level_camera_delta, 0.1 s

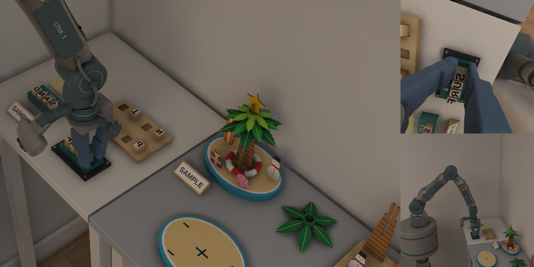R -149 1068 945, 0 100 0, -72 1 -70, 18. Camera 1928, 6 71 70, 100 -9 0

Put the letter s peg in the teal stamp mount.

R499506500500500500482
